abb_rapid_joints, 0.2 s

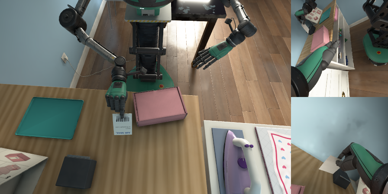R joints 66 32 -81 87 -26 -51 97, 692 -73 997, 77 4 -64, 64 3 77, 0, tips 15 41 123, 17 51 125, 7 45 63, -10 43 56, -22 41 51. L joints -29 54 33 118 92 -82 -63, 309 362 899, -3 3 -100, -36 93 3, 30, tips 55 -104 74, 27 -144 96, 4 -153 102, -18 -145 97, -40 -122 85. Torso joints 293. Base. Camera 903 42 1551, -47 -4 -88, -5 100 -2
T_ROB_R: MoveAbsJ [66.1,31.6,-80.6,86.5,-25.9,-51.3,97.2], vmax, fine, tool0;
T_ROB_R: g_MoveTo 0.0;
T_ROB_R: Set_thumb [15.2,41.3,123.0];
T_ROB_R: Set_index [16.8,51.4,124.7];
T_ROB_R: Set_middle [6.6,44.5,62.9];
T_ROB_R: Set_ring [-10.0,42.9,55.8];
T_ROB_R: Set_little [-21.6,41.4,50.6];
T_ROB_L: MoveAbsJ [-29.4,53.8,32.6,118.2,92.1,-82.3,-62.8], vmax, fine, tool0;
T_ROB_L: g_MoveTo 29.9;
T_ROB_L: Set_thumb [55.0,-103.7,74.4];
T_ROB_L: Set_index [26.9,-143.8,96.3];
T_ROB_L: Set_middle [4.4,-153.3,102.1];
T_ROB_L: Set_ring [-17.6,-144.6,97.2];
T_ROB_L: Set_little [-40.4,-122.4,85.4];
Set_torso [292.8];
Set_base [0.0,0.0,0.0];

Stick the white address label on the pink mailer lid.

T_ROB_R: MoveAbsJ [66.1,31.5,-80.6,86.2,-25.9,-51.1,97.3], vmax, fine, tool0;
T_ROB_R: Set_thumb [16.0,49.7,119.7];
T_ROB_R: Set_index [19.0,39.1,119.8];
T_ROB_R: Set_middle [6.6,44.6,63.0];
T_ROB_R: Set_ring [-10.1,43.2,55.6];
T_ROB_R: Set_little [-20.9,40.5,51.3];
T_ROB_L: MoveAbsJ [-29.2,54.0,32.3,118.1,92.1,-82.2,-62.7], vmax, fine, tool0;
T_ROB_L: g_MoveTo 29.3;
T_ROB_L: Set_thumb [55.3,-103.4,74.3];
T_ROB_L: Set_index [27.2,-143.7,97.1];
T_ROB_L: Set_middle [4.4,-153.0,102.4];
T_ROB_L: Set_ring [-17.7,-144.6,97.3];
Set_base [-18.6,23.2,-0.2];
